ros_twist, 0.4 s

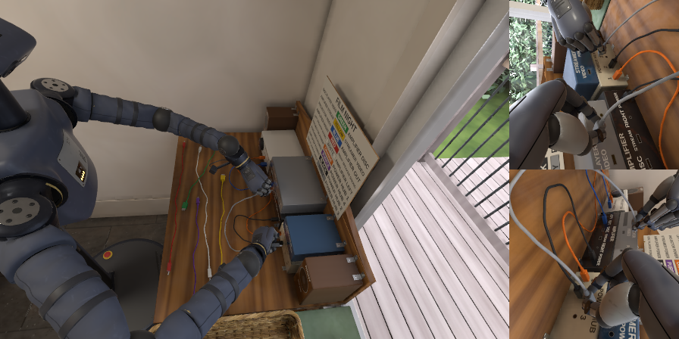R 623 -286 75, 64 -9 -76, 23 97 8, 2, tips 15 35 124, 16 57 126, 6 45 63, -10 43 56, -22 42 51. L 662 -107 139, 64 -3 -76, 4 100 0, 0, tips 15 -36 124, 16 -58 126, 7 -45 63, -10 -43 56, -22 -42 51. Base. Camera 362 -593 870, 30 60 -74, 93 -36 9

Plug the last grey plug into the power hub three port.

right_twist: {linear: {x: -0.021, y: -0.029, z: -0.079}, angular: {x: 0.00, y: 0.00, z: 0.00}}
right_gripper: {position: 0.000}
right_thumb: {thumb_x: 0.000, thumb_y: 0.000, thumb_z: 0.000}
right_index: {index_x: 0.000, index_y: 0.000, index_z: 0.000}
right_middle: {middle_x: 0.000, middle_y: 0.000, middle_z: 0.000}
right_ring: {ring_x: 0.000, ring_y: 0.000, ring_z: 0.000}
right_little: {little_x: 0.000, little_y: 0.000, little_z: 0.000}
left_twist: {linear: {x: -0.019, y: -0.071, z: -0.077}, angular: {x: 0.01, y: 0.00, z: -0.50}}
left_gripper: {position: 0.000}
left_thumb: {thumb_x: -0.007, thumb_y: 0.018, thumb_z: 0.010}
left_index: {index_x: -0.003, index_y: -0.017, index_z: 0.011}
left_middle: {middle_x: 0.000, middle_y: 0.000, middle_z: 0.000}
left_ring: {ring_x: 0.000, ring_y: 0.000, ring_z: 0.000}
left_little: {little_x: 0.000, little_y: 0.000, little_z: 0.000}
cmd_vel: {linear: {x: 0.000, y: 0.000}, angular: {z: 0.000}}
